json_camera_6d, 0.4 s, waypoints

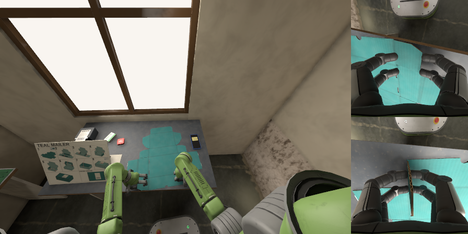R 46 412 798, 1 71 71, -99 11 -9, 0, tips 19 -8 129, 18 6 130, -18 6 130, -18 -8 130. L -225 434 765, 33 63 70, -93 33 14, 44, tips 18 30 130, 18 -30 130, -18 -30 131, -18 30 130. Base. Camera 866, 0 -71 -70
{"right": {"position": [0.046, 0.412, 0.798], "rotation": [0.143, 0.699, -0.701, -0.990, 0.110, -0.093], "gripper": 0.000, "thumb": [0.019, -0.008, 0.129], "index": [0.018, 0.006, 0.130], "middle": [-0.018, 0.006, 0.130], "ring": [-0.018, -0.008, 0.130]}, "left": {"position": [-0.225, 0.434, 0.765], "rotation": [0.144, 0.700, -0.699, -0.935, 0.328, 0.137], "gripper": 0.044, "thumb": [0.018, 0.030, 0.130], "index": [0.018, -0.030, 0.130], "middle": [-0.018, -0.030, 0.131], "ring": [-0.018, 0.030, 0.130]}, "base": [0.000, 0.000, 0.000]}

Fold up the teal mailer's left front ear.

{"right": {"position": [0.042, 0.415, 0.799], "rotation": [0.140, 0.698, -0.702, -0.990, 0.101, -0.097], "gripper": 0.000, "thumb": [0.019, 0.002, 0.122], "index": [0.018, -0.012, 0.117], "middle": [-0.018, -0.014, 0.115], "ring": [-0.018, 0.015, 0.111]}, "left": {"position": [-0.210, 0.411, 0.745], "rotation": [0.147, 0.703, -0.695, -0.937, 0.324, 0.129], "gripper": 0.036, "thumb": [0.018, 0.022, 0.128], "index": [0.018, -0.029, 0.130], "middle": [-0.018, -0.029, 0.130], "ring": [-0.018, 0.025, 0.130]}, "base": [0.000, 0.000, 0.000]}
